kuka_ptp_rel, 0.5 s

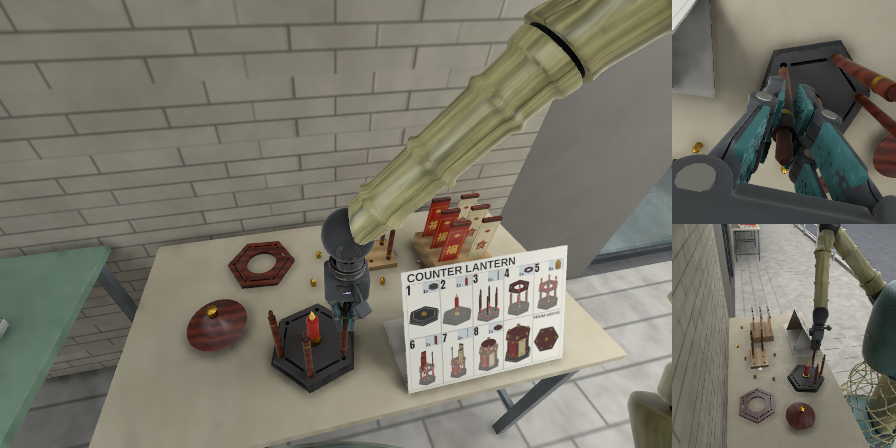R joints 139 17 38 136 -68 -38 86, 480 -41 211, 0 0 -100, 0 100 0, 11. Torso joints 681. Base. Head -3 40. Camera 135 -4 759, 76 -4 -65, -5 -100 0

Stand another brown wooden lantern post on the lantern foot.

PTP_REL {A1 -0.82, A2 -1.08, A3 -0.87, A4 -0.13, A5 -1.14, A6 1.29, A7 0.92}
GRIP(0.0)
